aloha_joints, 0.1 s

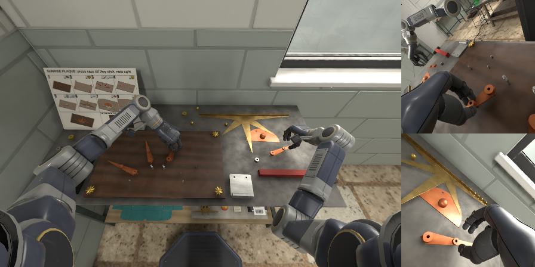R joints 28 24 8 82 21 -74 -39, 526 -401 60, 4 1 -100, 100 5 4, 29, tips 15 25 125, 24 69 126, 7 68 125, -10 40 66, -22 39 60. L joints 29 58 -75 50 99 -87 -102, 499 121 51, -3 -9 -100, 44 89 -10, 7, tips 15 -35 124, 24 -57 126, 6 -56 125, -10 -43 56, -22 -42 51. Torso joints 627. Base. Head 0 53. Camera 109 -1 680, 60 0 -80, 0 -100 0
[0.510, 1.017, -1.301, 0.877, 1.720, -1.519, -1.781, 0.07, 0.015, -0.035, 0.124, 0.024, -0.057, 0.126, 0.006, -0.056, 0.125, -0.010, -0.043, 0.056, -0.022, -0.042, 0.051, 0.480, 0.416, 0.140, 1.428, 0.368, -1.296, -0.674, 0.30, 0.015, 0.025, 0.125, 0.024, 0.069, 0.126, 0.007, 0.068, 0.125, -0.010, 0.040, 0.066, -0.022, 0.039, 0.060, 0.627, 0.000, 0.000, 0.000, 0.001, 0.920]

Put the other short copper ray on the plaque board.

[0.501, 1.019, -1.300, 0.856, 1.720, -1.528, -1.804, 0.00, 0.019, -0.056, 0.117, 0.020, -0.040, 0.119, 0.005, -0.047, 0.120, -0.010, -0.043, 0.055, -0.021, -0.041, 0.051, 0.480, 0.415, 0.139, 1.428, 0.367, -1.296, -0.673, 0.30, 0.015, 0.025, 0.125, 0.024, 0.069, 0.125, 0.007, 0.068, 0.126, -0.010, 0.041, 0.065, -0.022, 0.039, 0.060, 0.627, 0.000, 0.000, 0.000, 0.001, 0.920]
